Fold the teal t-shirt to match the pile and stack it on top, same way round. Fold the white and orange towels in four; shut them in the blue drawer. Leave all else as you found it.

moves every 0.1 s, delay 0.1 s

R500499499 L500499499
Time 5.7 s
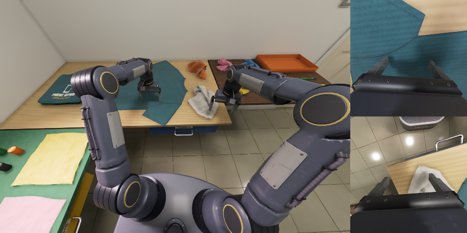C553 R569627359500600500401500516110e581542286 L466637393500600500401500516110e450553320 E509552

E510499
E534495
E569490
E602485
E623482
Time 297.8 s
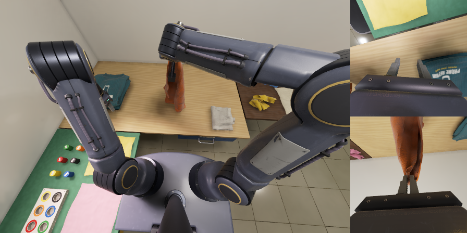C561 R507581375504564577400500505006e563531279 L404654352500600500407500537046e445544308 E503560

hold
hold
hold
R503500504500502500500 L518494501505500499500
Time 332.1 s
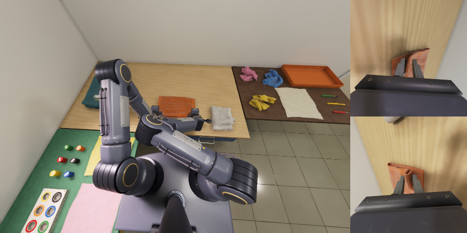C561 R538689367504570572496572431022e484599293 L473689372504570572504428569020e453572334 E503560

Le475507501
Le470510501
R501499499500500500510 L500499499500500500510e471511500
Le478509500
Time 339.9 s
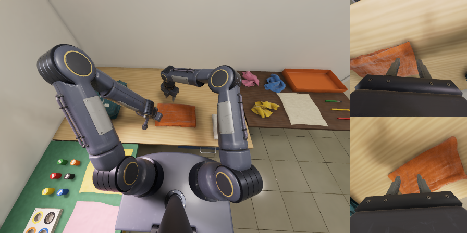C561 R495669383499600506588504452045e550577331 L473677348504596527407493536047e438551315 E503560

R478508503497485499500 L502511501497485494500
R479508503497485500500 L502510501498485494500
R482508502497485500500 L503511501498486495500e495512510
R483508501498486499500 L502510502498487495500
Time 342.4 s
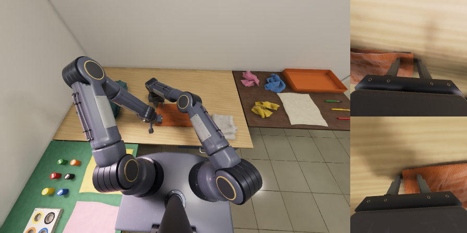C561 R475694384507600500600493496045e522610331 L473694348508597523400506506047e434567327 E503560

R501505499
hold
L500503499
hold
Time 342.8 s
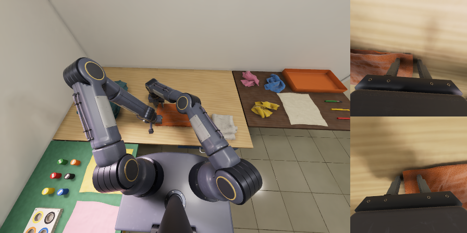C561 R474695385507600500600493495045e521612331 L473695349508597524400507506047e433568328 E503560

hold
L501502499500500501496
R502503499500499501495 L501502499500500501493
hold
R503503499500500501492 L501503499500500501496
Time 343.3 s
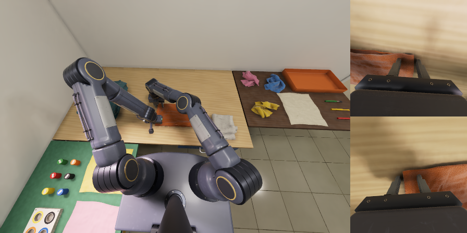C561 R475695385507600500600493496045e521612331 L473695349509597524400508506040e433569328 E503560

hold
R502504498500500501496 L501503499500500501496
hold
R502504498500500500497 L501503499500500501497
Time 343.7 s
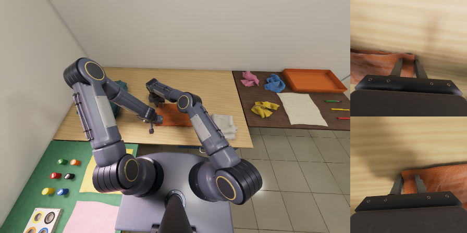C561 R475695385507600500600493496033e522611331 L474695349509597524400508506033e433569328 E503560

R503504498 L502503499
R503504498499500501496 L501503499500500501496
L502503499
R502504498500500501496 L501503499500500501497
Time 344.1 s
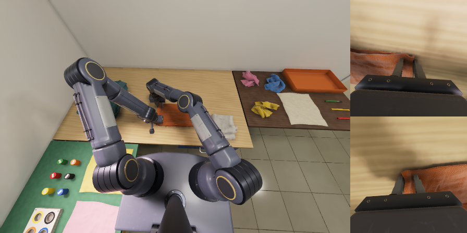C561 R476695385507600500600493496028e523610332 L474695349509597524400508506027e433569328 E503560

R503504498 L502503499
R503504498500500500496 L502503499500500501496
R503504498
R503505498499500500497 L501503499500500501496
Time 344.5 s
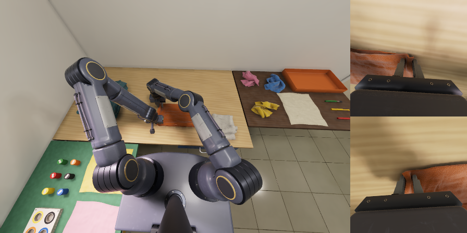C561 R477695385507600500600493496021e524609332 L475695348509597524400508506021e434569328 E503560

L502503499
R503505498500500501496 L502504499500499501497
R504504498 L502504499
R504505498500500500492 L502504499500500501492
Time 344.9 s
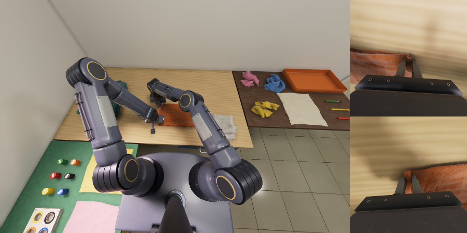C561 R477695385507600500600493496016e524609332 L476695349509597524400508505015e434569329 E503560

R504505498499500500492 L503504499500501501492
R504505498499500500493 L502504499
R504505498500500500493
R504505498500500500494 L502504499
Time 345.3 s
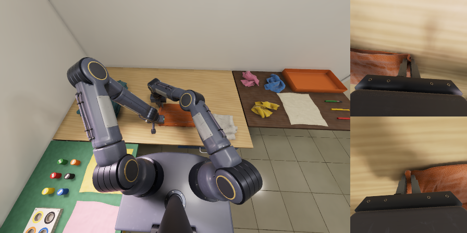C561 R478695385507600500600493496013e525609333 L476695349508597524400507506008e435569329 E503560

R505505498 L503504498
L504504498
R506503498500500501500 L505502498499500501500
R507500498 L505500498499499502500
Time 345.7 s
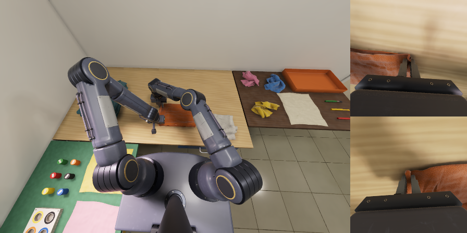C561 R478695384507600500600493496013e526608333 L477694348508597524400507506008e435569329 E503560

R508496499500500502500 L507496498500499503500
R507491499500500503500 L508491498
R508485498500500503500 L509485498500500502500e509487495
R509481498500500502500 L509482498500500503500e510485493
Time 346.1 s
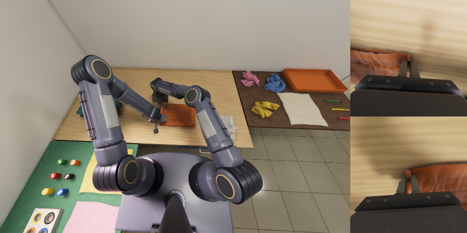C561 R481693384503600500600497496012e531604334 L479692348505597524400504505007e439567328 E503560

R509477498500500502500 L509479498500499503500
R509478499500500502500 L509480498500499502500
R507484499500500502500 L507486499500500501500
hold
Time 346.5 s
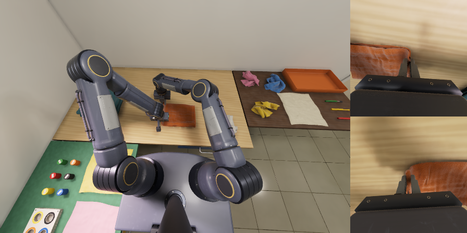C561 R484684384500600500600500496012e537596335 L483684348501597524400501504007e443560324 E503560

hold
L500500499
hold
R501499499 L501499499
R507494499500500501500 L507494499500499502500
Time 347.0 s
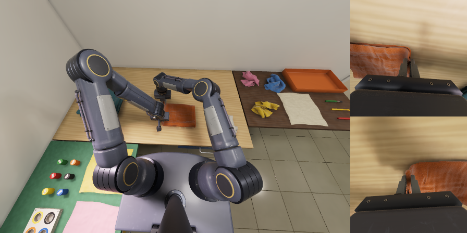C561 R484684384500600500600500496012e538595335 L483684348501597524400500504007e443559324 E503560

R513489498500500502500e520492502 L513489499500499503500
R517486498501500503500e525488502 L517486498500500503500
R517486497500500503500 L517486499501500503500
R516486497500500503500 L516486499501499503500
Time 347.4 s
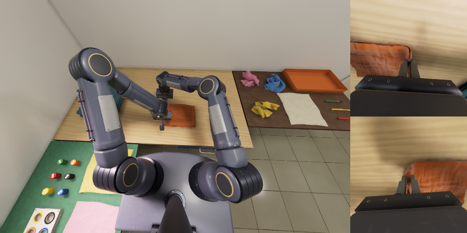C561 R489680383497600501600503496012e547590335 L488680347498597524400497504007e448557323 E503560

R516486498500500503500 L516486499500499503500
R516486498500500503500 L516486498500499503500
R517485498500500503500 L517486499500499503500
R516485498500500504500 L516485499500499504500
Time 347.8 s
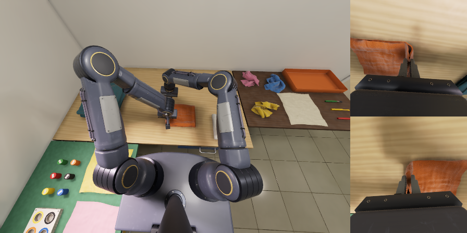C561 R495675383493600500600507496012e554586334 L494675347494597524400493502007e451556322 E503560

R516483498500500506500 L516484499500499505500
R516482498500500506500 L516483498501499506500
R517481498500500506500 L516482498501499506500
R516482498500500506500 L516482498500499506500
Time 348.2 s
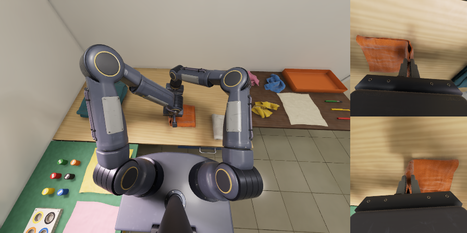C561 R502667382485599501599515496012e566580332 L501667347486596525401485501007e458554320 E503560

R516484499500500506500 L516484498500498506500
R515488499500500506500 L516488498501498506500
R516492498500500506500 L516492498501499506500
R516498498501500507500 L515498499500498507500
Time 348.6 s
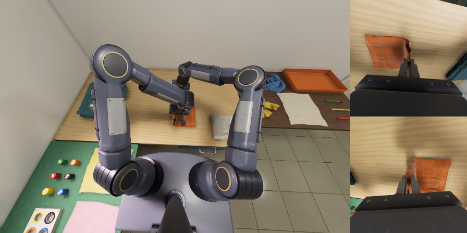C561 R508662382477597501597523496012e574577330 L507662347478594524403478498007e463553320 E503560

R516504498501500507500 L516504499500498507500
R517509499501500508500 L516509499501498508500
R515511499500500508500 L515512498501498507500
R516515498500500508500 L516515498501498507500
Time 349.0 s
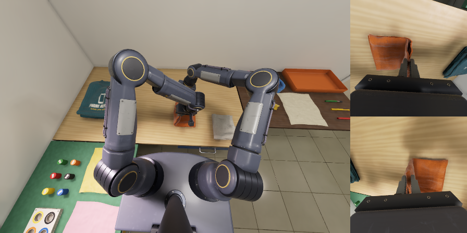C561 R515663382467594502594533496012e584579327 L513663347468592524405468496006e474558322 E503560

R515516498500500508500 L515516498501498508500
R515516498501500508500 L515516498501499508500
R514515498501500508500 L514515498500499507500
R514514498501500507500 L513514499500498507500
